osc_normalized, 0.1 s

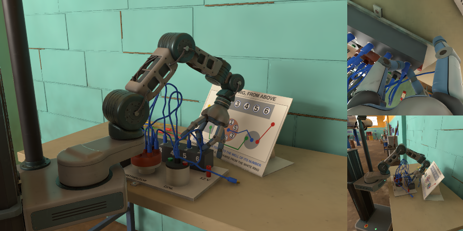R 507 106 88, -56 -13 -82, 15 -99 5, 10, tips 0 -14 155, 97 0 156, 0 15 157, -98 0 156. Base. Camera -78 -905 529, 41 87 -27, 90 -43 -2

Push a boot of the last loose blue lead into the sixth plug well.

[0.000, 0.000, 0.000, 0.000, 0.000, 0.000, 0.81, 0.000, -0.007, 0.001, 0.000, 0.000, 0.000, 0.000, 0.010, -0.001, 0.000, 0.000, 0.000, 0.000, 0.000, 0.000]
